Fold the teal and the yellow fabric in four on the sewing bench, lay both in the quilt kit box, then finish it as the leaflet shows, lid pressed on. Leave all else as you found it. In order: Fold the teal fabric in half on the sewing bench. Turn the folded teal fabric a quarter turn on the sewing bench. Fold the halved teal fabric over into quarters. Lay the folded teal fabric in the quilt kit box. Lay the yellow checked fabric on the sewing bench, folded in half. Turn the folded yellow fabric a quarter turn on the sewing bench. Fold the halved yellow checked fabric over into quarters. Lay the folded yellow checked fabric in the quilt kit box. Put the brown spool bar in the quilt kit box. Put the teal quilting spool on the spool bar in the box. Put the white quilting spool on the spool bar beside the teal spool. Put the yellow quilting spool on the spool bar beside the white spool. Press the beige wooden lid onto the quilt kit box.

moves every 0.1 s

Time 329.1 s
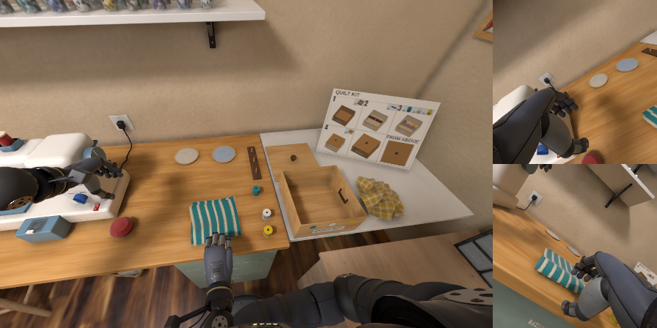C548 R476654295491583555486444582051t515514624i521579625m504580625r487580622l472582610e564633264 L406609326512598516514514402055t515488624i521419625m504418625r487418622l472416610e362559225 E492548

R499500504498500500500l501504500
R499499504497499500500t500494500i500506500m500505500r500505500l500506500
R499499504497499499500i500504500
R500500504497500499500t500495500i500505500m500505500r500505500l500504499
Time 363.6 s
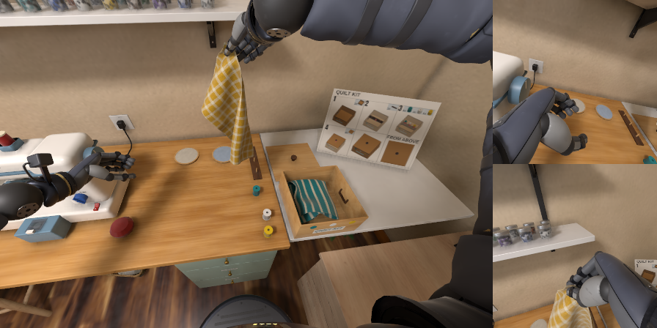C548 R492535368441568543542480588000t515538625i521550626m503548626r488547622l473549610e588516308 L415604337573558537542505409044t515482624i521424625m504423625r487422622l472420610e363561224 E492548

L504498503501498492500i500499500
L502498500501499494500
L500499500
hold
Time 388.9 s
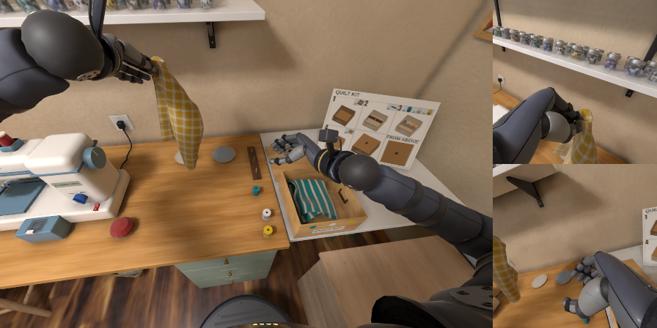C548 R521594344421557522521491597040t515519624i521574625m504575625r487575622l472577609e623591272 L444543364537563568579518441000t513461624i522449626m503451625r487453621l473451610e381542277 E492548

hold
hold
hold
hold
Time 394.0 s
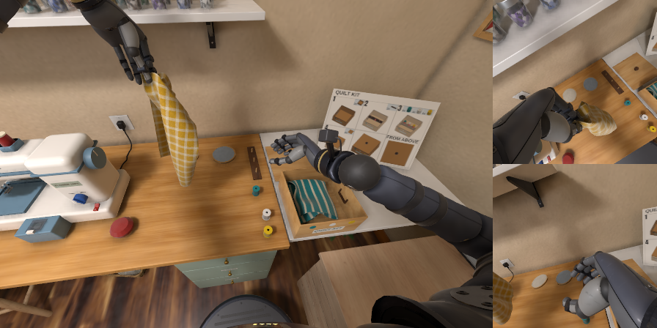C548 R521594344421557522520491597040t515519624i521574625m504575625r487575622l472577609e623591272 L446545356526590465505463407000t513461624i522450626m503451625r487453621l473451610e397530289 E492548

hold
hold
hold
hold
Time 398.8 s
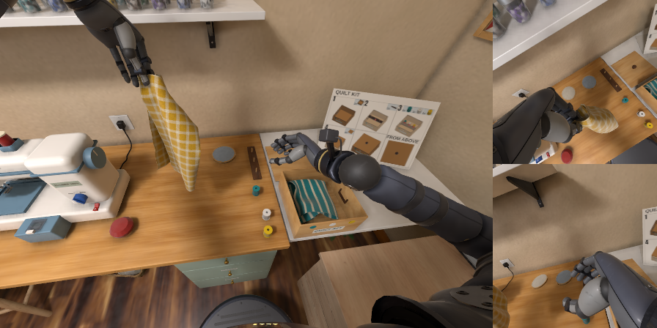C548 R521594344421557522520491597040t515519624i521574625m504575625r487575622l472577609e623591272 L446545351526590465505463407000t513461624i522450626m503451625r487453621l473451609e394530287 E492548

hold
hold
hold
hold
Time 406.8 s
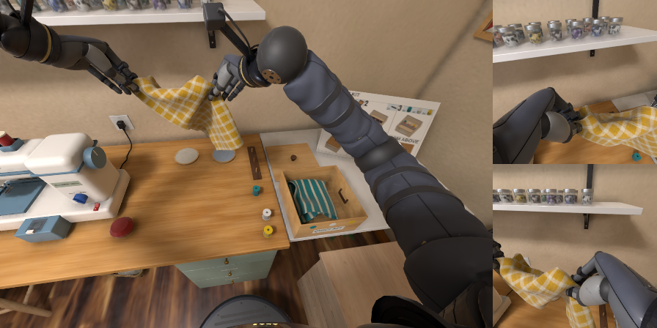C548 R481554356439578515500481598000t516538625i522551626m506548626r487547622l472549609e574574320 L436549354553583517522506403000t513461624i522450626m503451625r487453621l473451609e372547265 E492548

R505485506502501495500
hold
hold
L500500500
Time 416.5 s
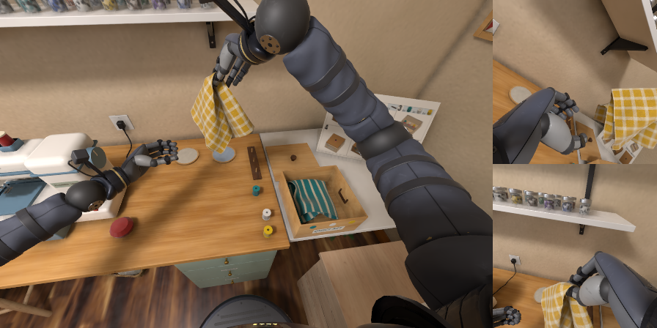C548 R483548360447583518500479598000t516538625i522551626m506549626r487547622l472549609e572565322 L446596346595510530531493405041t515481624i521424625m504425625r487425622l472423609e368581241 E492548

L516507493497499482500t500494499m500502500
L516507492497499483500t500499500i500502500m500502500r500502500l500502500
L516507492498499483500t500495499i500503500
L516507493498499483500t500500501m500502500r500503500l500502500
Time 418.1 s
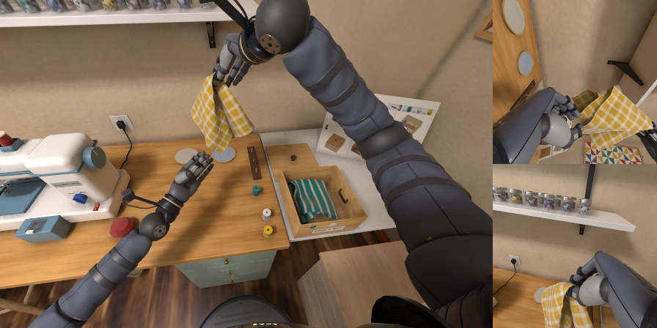C548 R483548360447583518500479598000t516538625i522551626m506548626r487547622l472549609e572565322 L469598342571440537513460409010t516461621i520438624m504435624r487432622l472430609e399622234 E492548

Lm500499501
L503499497t499511503m500498501
L507498493499500500500
L511495494
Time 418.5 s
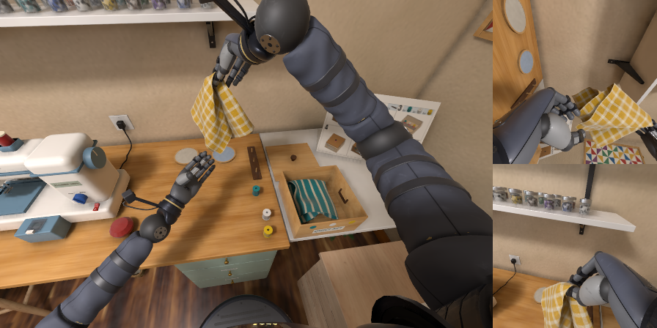C548 R483548360447583518500479598000t516538625i522551626m506548626r487547622l472549609e572565322 L471597340571440537513459410025t515473624i521433626m504433625r487432622l472430609e400623232 E492548

L513491500
L515489506
L515489508
L514489508
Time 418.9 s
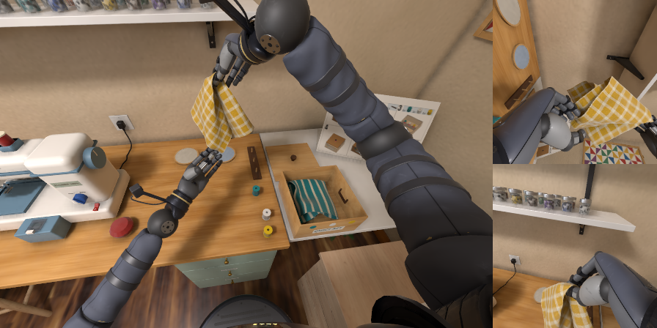C548 R483548360447583518500479598000t516538625i522551626m506549626r487547622l472549609e572565322 L477593343571440537513459410025t515473625i521433626m504433625r487432622l472430609e411629232 E492548

L513489508
L510492506
L505496503
hold
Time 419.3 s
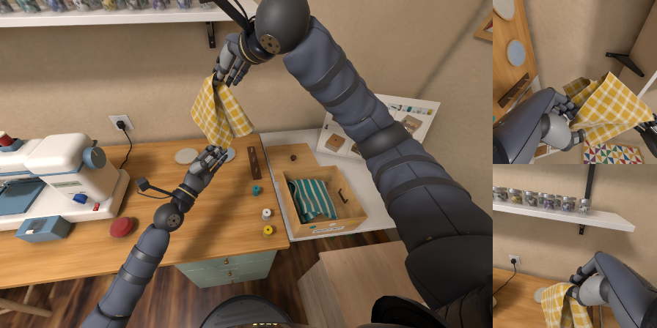C548 R483548360447583518500479598000t516538625i522551626m506549626r487547622l472549609e572565322 L480590345571440537513459410025t515473625i521433626m504433625r487432622l472430609e420632234 E492548

L499500500
Lt500494500i500506500m500505500r500505500l500505500
hold
Lt500494500i500506500m500505500r500505500l500505500
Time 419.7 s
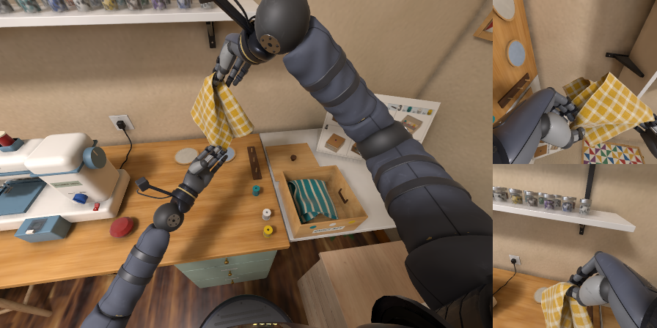C548 R483548360447583518500479598000t516538625i522551626m506549626r487547622l472549609e572565322 L480590345571440537513459410016t515469625i521438626m504437625r487436622l472434609e420632234 E492548

Lt500495500i500506500m500505500r500505500l500505500
Lt500495500i500506500m500505500r500505500l500505500
Lt500495500i500507500m500505500r500505500l500505500
Lt500495500i500507500m500506500r500505500l501505500
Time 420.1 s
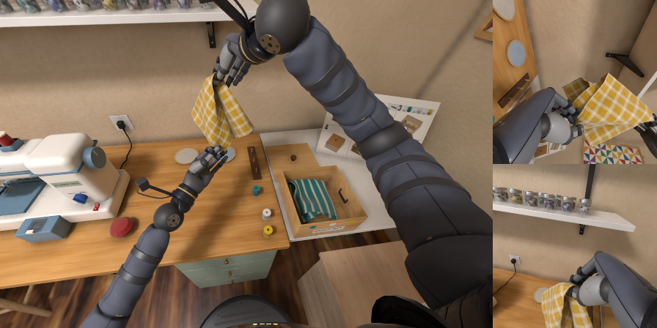C548 R483548360447583518500479598000t516538625i522551626m506549626r487547622l472549609e572565322 L480590345571440537513459410005t515464625i521444626m504442626r487441622l472439609e420632234 E492548

Lt500495500i500507499m500506500r500505500l501505500
Lt500494500i500508498m500506500r500505500l500505500
Lt500493499i500506498m500506499r500505500l500505500
Lt500496499m500507499r500505500l500505500
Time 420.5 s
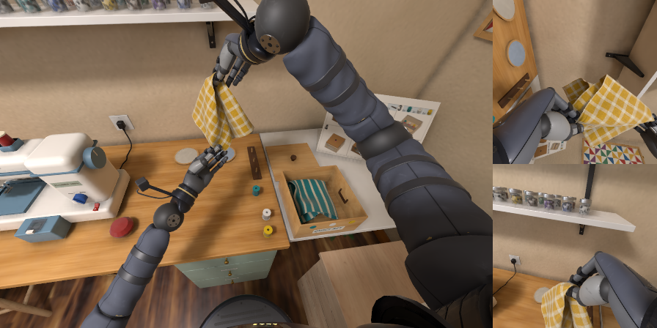C548 R483548360447583518500479598000t516538625i522551626m506549626r487547622l472549609e572565322 L480590345571440537513459410000t515463626i522448626m504447627r487448622l472446609e420632234 E492548

Lt501488496i499507498m500504498r500506500l500506500
Lt502474490i498513495m501507496
Lt504462482i497519491m501510493
Lt505460481i497521490m501512494
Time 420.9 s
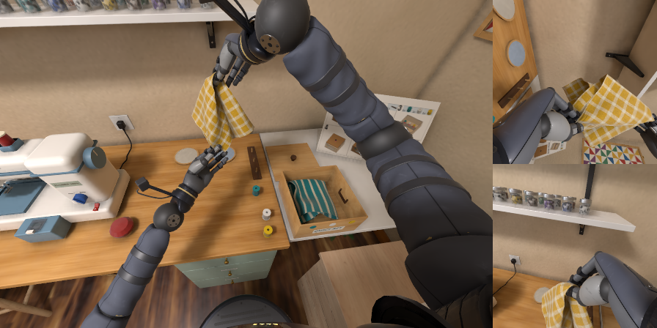C548 R483548360447583518500479598000t516538625i522551626m506549626r487547622l472549609e572565322 L480590345571440537513459410000t515461625i522449626m504448626r487453622l472451609e420632234 E492548

hold
hold
Lt505462481
hold
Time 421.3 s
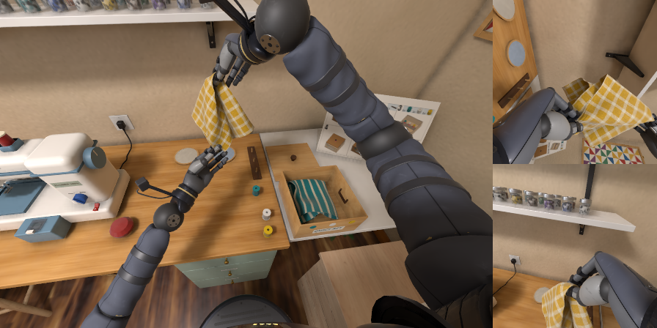C548 R483548360447583518500479598000t516538625i522551626m506549626r487547622l472549609e572565322 L480590345571440537513459410000t515461626i521449626m503447627r487453622l472451609e420632234 E492548

hold
hold
R501501500499500501500 L492494500499498507500
R502504500499501502500 L483489500498496514500
R503505500499501502500 L479487499497494517500
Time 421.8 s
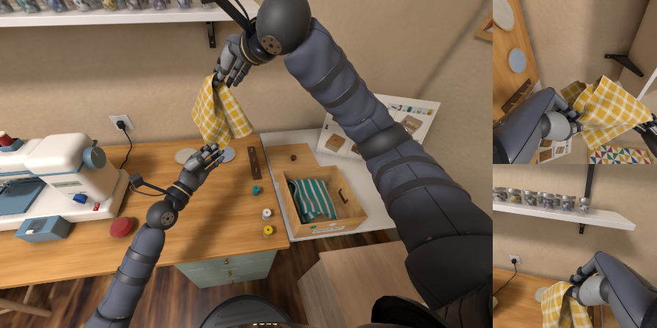C548 R484549360446582517500480598000t516538625i522551626m506549626r487547622l472549609e573566322 L478589345574445539518460410000t515461626i521449626m503447627r487453622l472451609e424633233 E492548

R503505500499500502500 L479487499496493517500
R503505501499500503500 L479487500496493517500
R503506501 L480486501497494517500
R502506500500501502500 L481485502497494517500
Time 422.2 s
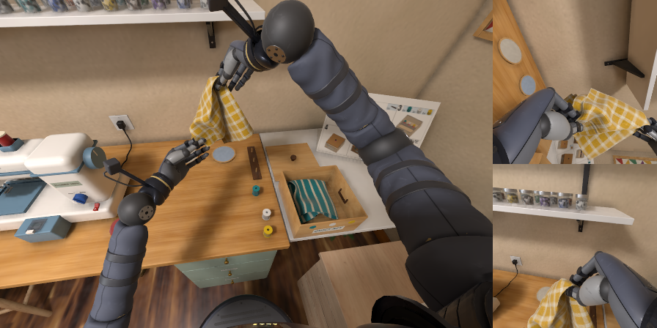C548 R485551360443581517501481598000t516538625i522551626m506548626r487547622l472549609e574569321 L469584345581468549536462415000t515461626i521449626m503447627r487453622l472451609e426634234 E492548

R501506500499501503500 L482485502497494517500
R501506500499500503500 L484484502497494517500
R502506500499500502500 L485483502497494517500
R502507500499500502500 L486482503497494517500e482488528
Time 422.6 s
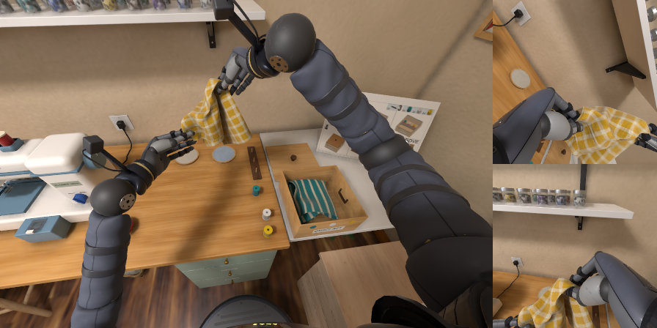C548 R485553360440579516503482598000t516538625i522551626m506548626r487547622l472549609e576572320 L462579346582491557552469420000t515461626i521449626m503447627r487453622l472451609e422631243 E492548

R502508500499501503500 L487481505497494517500e481485531
R501509500500501503500 L488479506497494517500e482482535
R501509500500501503500 L489477506496494517500
R501509501499501503500 L491476507496494517500
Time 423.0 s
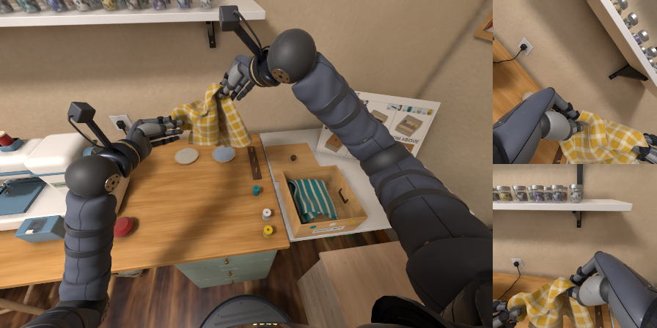C548 R486557360437576516505483598000t516538625i522551626m506548626r487547622l472549609e578576319 L455570349575516565567481428000t515461626i521449626m503448627r487453622l472451609e414623258 E492548

R501510501499501503500 L492475509497494517500
R501510500500501503500 L495474510497495517500
R500510500500501503500 L496473510497495517500
R500510500499501503500 L496473510497494517500
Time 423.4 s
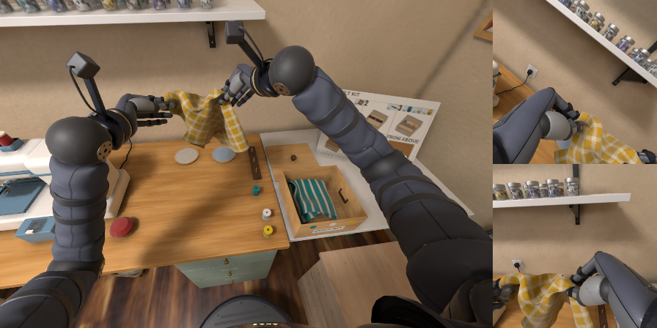C548 R486561360434573517507484598000t516538625i522551626m506548626r487547622l472549609e579580317 L452560353562537569575496434000t515461626i521449626m503448627r487453622l472451609e410611275 E492548

R500511500499501503500e506508495 L496473510497494517500
R500511500500501503500 L497472511497494517500
R500512500500501503500 L497473511496494517500
R499511499499501503500 L497474510497494516500
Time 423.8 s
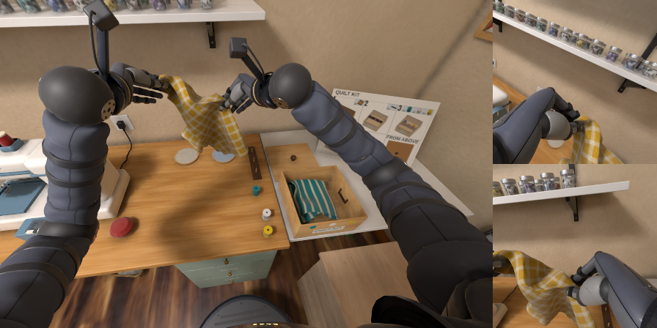C548 R486566361431570517509485598000t516538625i522551626m506548626r487547622l472549609e581584315 L450549358545554571580512441000t515460625i521449626m503448627r487453622l472451609e409594288 E492548

R500510500499501503500t504536482i497479490m499489494r500501500 L498476509497495514500e499464520
R500506500t502525488i498488494m498496496r500506500l499505501 L499485505498497509500
Rt500504496i499504499m499511500r499512500l498515501
Rt500488499i500514500m501518500r500522502l499517500
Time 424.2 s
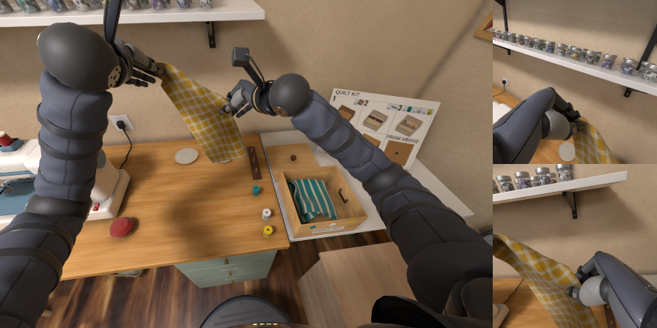C548 R485569361429569517510486599000t515539624i520553626m503551625r487552622l471555610e581587313 L448543360533562572580522444000t515460625i521449626m503448626r487453622l472451609e408584294 E492548

Rt500485500i501517499m501515500r500516500l501515499
Rt500485501i500515500m500511500r501510499
Rt500494501i500506500l501505499 L500500500
Rl501502500
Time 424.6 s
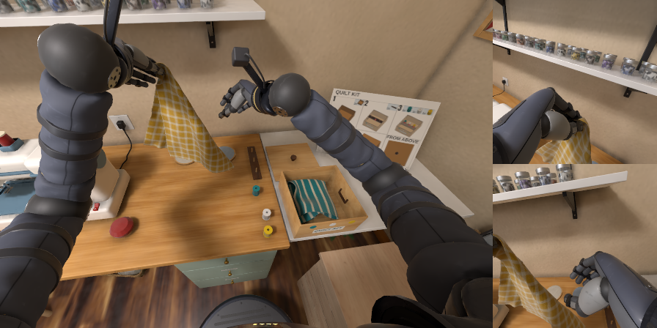C548 R486569361429569517510486599029t515525624i521569625m504568625r487569622l472570609e581587313 L449543360533561572580522444000t515460625i521449626m503449626r487453622l472451609e408584294 E492548

R502500499t500499500i500501500m500502500r500502500l501503500 L500499500500499501500
R513500498t500499500m500502500l500502500 L499494502500498504500
R526501495t500497500i500503500m500503500r500503500l500503500 L498489504499497508500
R536505491500501501500t500497500m500503500r500503500 L499490504
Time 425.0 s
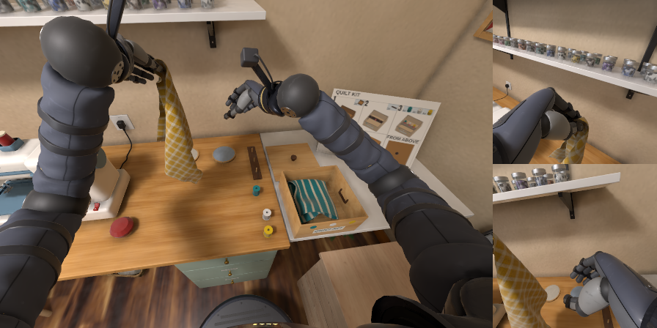C548 R491569360430569517510486598032t515524624i521571625m504570625r487571622l472573609e587587311 L448541361528564572580526446000t515460625i521449626m503449626r487453622l472451609e409581295 E492548

R540513488500502503500t500497500i500503500m500503500r500503500l500503500
R537523484500504506500
R533532481500506509500t500498500r500502500l500502500e541520455 L500500499500500500500
R530538479499508510500m500501500r500501500
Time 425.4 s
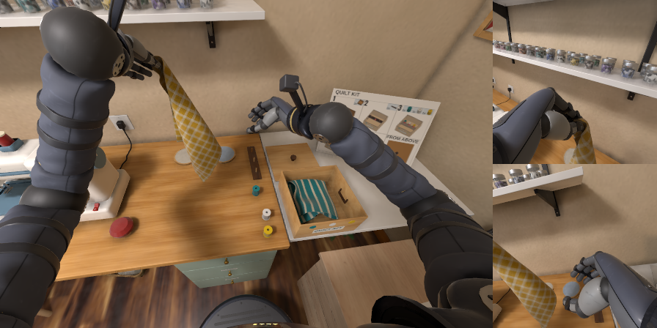C548 R506578354425563522517487598038t515521624i521573625m504573625r487574622l472576609e603594296 L448540362526564572580527446000t515460625i521449626m503449626r487453622l472451609e409580296 E492548

R528539478499508510500i500501500
R523533481500506508500t500499500
R517526485500505506500
R509515492 L499500500
